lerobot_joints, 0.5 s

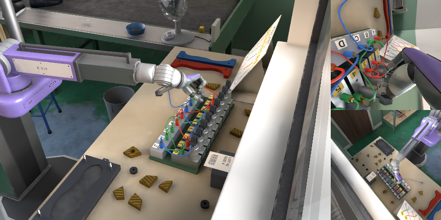R joints -8 90 201 46 -59 -119, 829 219 133, 66 10 -74, -16 99 0, 8, tips 15 28 122, 15 67 123, 6 36 87, -8 31 78, -18 33 70. Torso joints 590. Base. Camera 1186 -884 962, -34 72 -61, 92 40 -4
{"j1.pos": -7.5, "j2.pos": 90.3, "j3.pos": 200.6, "j4.pos": 45.8, "j5.pos": -59.1, "j6.pos": -119.4, "grip.pos": 9, "thumb_x.pos": 15.1, "thumb_y.pos": 28.2, "thumb_z.pos": 122.0, "index_x.pos": 15.2, "index_y.pos": 67.0, "index_z.pos": 122.8, "middle_x.pos": 6.5, "middle_y.pos": 36.2, "middle_z.pos": 87.0, "ring_x.pos": -8.2, "ring_y.pos": 30.9, "ring_z.pos": 78.2, "little_x.pos": -18.1, "little_y.pos": 32.6, "little_z.pos": 70.1, "t1.pos": 589.9, "forward.pos": 0.0, "left.pos": 0.0, "turn_left.pos": 0.0}

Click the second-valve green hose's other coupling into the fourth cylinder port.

{"j1.pos": -8.0, "j2.pos": 89.1, "j3.pos": 218.0, "j4.pos": 42.7, "j5.pos": -56.5, "j6.pos": -113.0, "grip.pos": 0, "thumb_x.pos": 14.4, "thumb_y.pos": 31.1, "thumb_z.pos": 121.8, "index_x.pos": 15.4, "index_y.pos": 65.3, "index_z.pos": 122.5, "middle_x.pos": 5.5, "middle_y.pos": 36.2, "middle_z.pos": 86.9, "ring_x.pos": -9.2, "ring_y.pos": 30.9, "ring_z.pos": 78.2, "little_x.pos": -18.1, "little_y.pos": 32.5, "little_z.pos": 71.1, "t1.pos": 589.8, "forward.pos": 0.0, "left.pos": 0.0, "turn_left.pos": 0.0}
